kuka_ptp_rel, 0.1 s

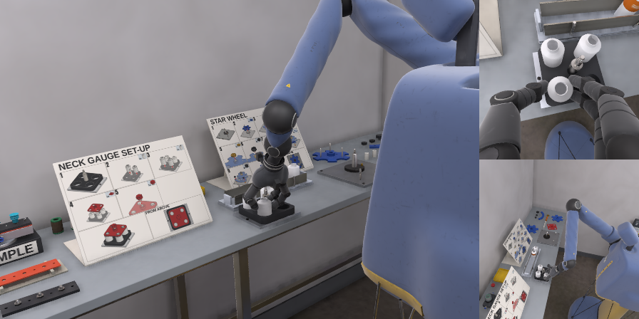R joints 126 -9 -121 122 -66 -7 -46, 620 125 64, 50 -12 -86, -16 -99 5, 35, tips 0 -29 177, 15 26 178, -15 30 177. Torso joints 615. Base. Camera -526 883 629, 82 -49 -29, -52 -85 -6

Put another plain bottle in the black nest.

PTP_REL {A1 0.97, A2 0.89, A3 0.75, A4 0.25, A5 -0.25, A6 0.99, A7 -0.64}
GRIP(41.4)
SET_thumb({thumb_x 0.0, thumb_y -2.8, thumb_z 0.1})
SET_index({index_x 0.0, index_y 4.2, index_z 0.1})
SET_middle({middle_x 0.0, middle_y 2.6, middle_z 0.0})
